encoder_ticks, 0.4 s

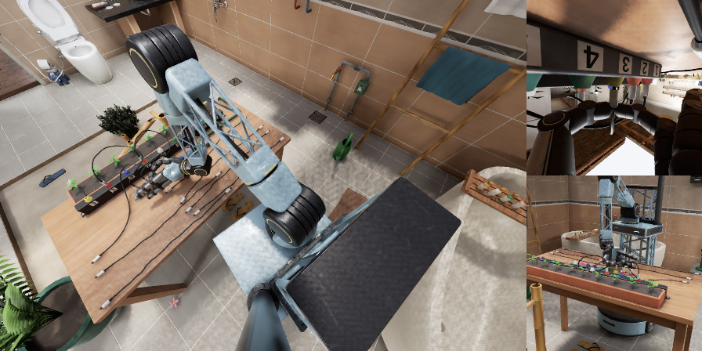R joints -10 53 4 127 -39 -74 -93, 678 331 83, 59 78 -22, -80 61 0, 2, tips 0 -15 157, 30 119 162, 0 10 159, -30 122 159. Torso joints 495. Base. Camera -8 163 829, 39 -30 -87, -61 -79 0
1933,2646,2099,3493,1602,1201,994,2,0,-15,157,30,119,162,0,10,159,-30,122,159,495,0,0,2048

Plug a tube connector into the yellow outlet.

1932,2669,2097,3482,1601,1195,988,0,0,6,142,30,109,169,0,-24,131,-30,110,168,495,0,0,2048
